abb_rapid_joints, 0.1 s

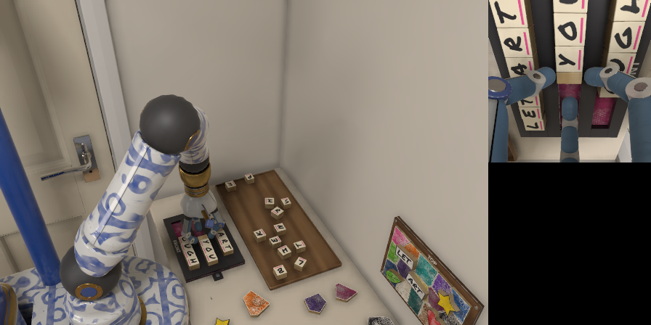R joints 5 29 56 132 -40 39 -76, 300 229 36, 0 -1 -100, -93 38 -1, 32, tips 0 -25 147, 22 13 146, -19 11 145. Torso joints 498. Camera 203 -620 934, 19 76 -62, 97 -25 -1
MoveAbsJ [4.9,28.8,56.3,131.8,-40.4,39.1,-76.3], vmax, fine, tool0;
g_MoveTo 32.2;
Set_thumb [0.0,-25.1,146.6];
Set_index [21.6,13.4,146.5];
Set_middle [-18.8,11.0,145.0];
Set_torso [497.6];

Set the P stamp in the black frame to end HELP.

MoveAbsJ [7.2,27.3,58.9,130.8,-37.3,40.8,-77.8], vmax, fine, tool0;
g_MoveTo 34.8;
Set_thumb [0.0,-25.1,146.5];
Set_index [22.4,12.6,146.6];
Set_middle [-21.8,12.5,146.1];
